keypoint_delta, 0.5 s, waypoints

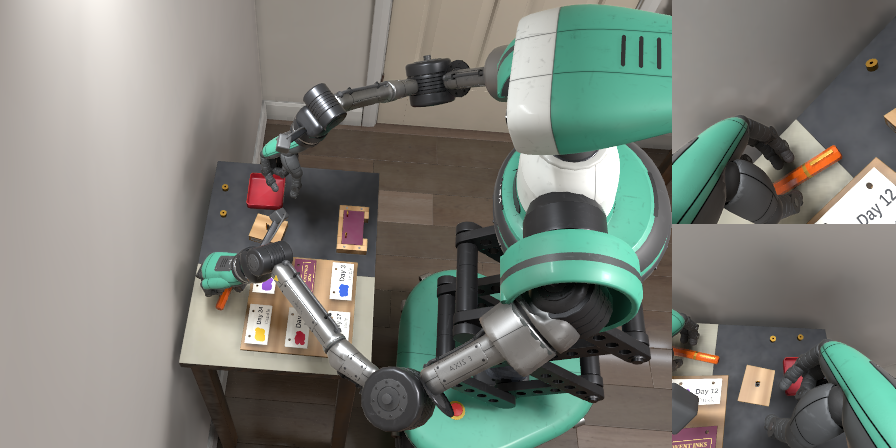R -60 1143 772, 10 92 -37, -82 29 49, 18, tips 15 24 125, 15 70 125, 6 44 74, -10 40 66, -21 39 60. L -170 1269 625, 0 100 0, 96 0 -29, 31, tips 15 -24 124, 24 -70 125, 6 -70 125, -10 -41 66, -21 -39 60. Base. Camera 1988, 3 85 52, 100 -4 0

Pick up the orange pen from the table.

Rt501499500i500500500m500500500r500500501l500500500 L501512500503501499495501501t500500500i501501500m500500500r500500500l500500500 B500500500
